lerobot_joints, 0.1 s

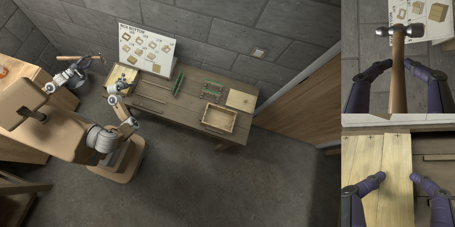R joints 28 4 -54 88 28 -72 120, 513 -76 83, 67 5 -74, -2 -100 -8, 42, tips 0 -30 145, 0 28 146. L joints 7 30 -30 121 6 -24 26, 500 153 276, 90 -43 0, 0 0 -100, 15, tips 0 16 146, 0 -16 146. Torso joints 578. Base. Camera -16 -629 1385, 29 12 -95, 35 -94 -1
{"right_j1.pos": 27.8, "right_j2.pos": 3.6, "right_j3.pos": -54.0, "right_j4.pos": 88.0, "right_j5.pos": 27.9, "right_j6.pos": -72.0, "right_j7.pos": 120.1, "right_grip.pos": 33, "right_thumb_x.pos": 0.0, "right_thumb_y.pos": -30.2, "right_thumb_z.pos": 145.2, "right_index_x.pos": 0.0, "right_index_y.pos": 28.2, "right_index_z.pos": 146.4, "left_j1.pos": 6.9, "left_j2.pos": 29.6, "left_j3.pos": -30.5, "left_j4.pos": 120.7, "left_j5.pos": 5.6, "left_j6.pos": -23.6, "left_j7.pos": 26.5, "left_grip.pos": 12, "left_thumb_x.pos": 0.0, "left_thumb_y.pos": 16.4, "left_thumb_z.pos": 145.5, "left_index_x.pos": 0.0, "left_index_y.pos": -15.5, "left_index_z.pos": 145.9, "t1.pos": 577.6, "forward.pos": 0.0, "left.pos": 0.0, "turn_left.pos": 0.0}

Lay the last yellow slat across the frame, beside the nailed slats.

{"right_j1.pos": 27.7, "right_j2.pos": 3.3, "right_j3.pos": -53.1, "right_j4.pos": 87.8, "right_j5.pos": 27.0, "right_j6.pos": -71.8, "right_j7.pos": 119.8, "right_grip.pos": 21, "right_thumb_x.pos": 0.0, "right_thumb_y.pos": -3.1, "right_thumb_z.pos": 135.7, "right_index_x.pos": 0.0, "right_index_y.pos": -10.4, "right_index_z.pos": 128.5, "left_j1.pos": 6.9, "left_j2.pos": 29.5, "left_j3.pos": -30.4, "left_j4.pos": 120.7, "left_j5.pos": 5.7, "left_j6.pos": -23.4, "left_j7.pos": 26.5, "left_grip.pos": 1, "left_thumb_x.pos": 0.0, "left_thumb_y.pos": -9.0, "left_thumb_z.pos": 133.2, "left_index_x.pos": 0.0, "left_index_y.pos": 24.1, "left_index_z.pos": 120.0, "t1.pos": 577.6, "forward.pos": 0.1, "left.pos": 0.1, "turn_left.pos": 0.0}
